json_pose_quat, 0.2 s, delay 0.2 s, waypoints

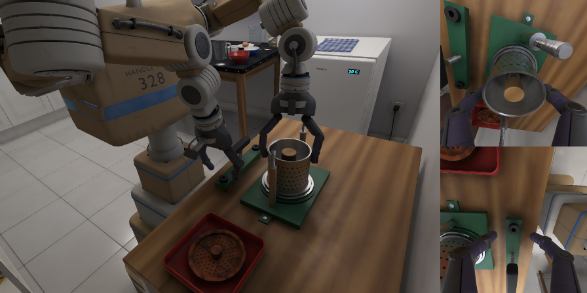R 323 -86 66, 0 17 -98, -100 1 0, 57, tips 0 -37 146, 0 37 147. L 459 -5 109, 6 -20 -98, 95 30 0, 94, tips 0 57 146, 0 -54 146. Base. Camera 640 -469 459, -53 65 -54, 80 59 -9
{"right": {"position": [0.323, -0.086, 0.066], "rotation": [0.061, -0.701, 0.708, 0.063], "gripper": 0.057, "thumb": [0.000, -0.037, 0.146], "index": [0.000, 0.037, 0.147]}, "left": {"position": [0.459, -0.005, 0.109], "rotation": [0.084, 0.589, 0.801, -0.064], "gripper": 0.094, "thumb": [0.000, 0.057, 0.146], "index": [0.000, -0.054, 0.146]}, "base": [0.000, 0.000, 0.000]}

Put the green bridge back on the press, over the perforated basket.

{"right": {"position": [0.323, -0.087, 0.067], "gripper": 0.058}, "left": {"position": [0.449, 0.001, 0.148], "rotation": [0.083, 0.586, 0.804, -0.063], "gripper": 0.105, "thumb": [0.000, 0.061, 0.146], "index": [0.000, -0.061, 0.146]}}
